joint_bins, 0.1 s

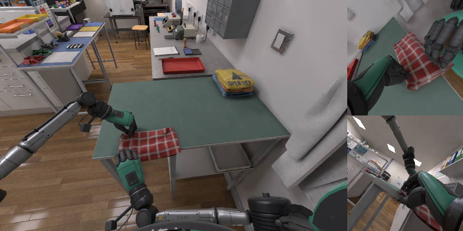R joints 19 12 -85 87 -88 -61 109, 369 150 911, 82 33 -47, 44 19 88, 18, tips 16 30 124, 21 63 126, 4 63 125, -13 63 121, -28 65 109. L joints 44 36 -48 80 87 -74 -67, 483 131 915, 1 -2 -100, 2 100 -2, 0, tips 13 -49 124, 22 -48 125, 4 -48 125, -13 -47 122, -28 -49 110. Torso joints 364. Base. Head -8 45. Camera 91 -11 1423, 68 -10 -72, -14 -99 0

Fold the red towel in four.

128 128 128 127 127 128 129 29 127 129 128 128 128 128 128 128 128 128 128 128 128 128 128 128 128 128 128 128 128 128 0 128 128 128 128 128 128 128 128 128 128 128 128 128 128 128 128 128 128 128 128 128
